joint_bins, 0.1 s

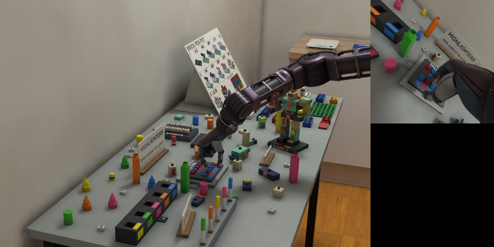R joints 77 8 -100 59 57 -59 66, 616 20 832, -14 0 -99, 99 -1 -14, 15, tips 13 20 104, 13 59 105, 6 37 62, -8 34 55, -18 33 49. Torso joints 660. Base. Camera 164 1474 1519, 32 -88 -35, -94 -35 1

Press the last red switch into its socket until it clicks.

128 128 128 128 128 128 128 49 128 128 128 128 128 128 128 128 128 128 128 128 128 128 128 128 128 128 128
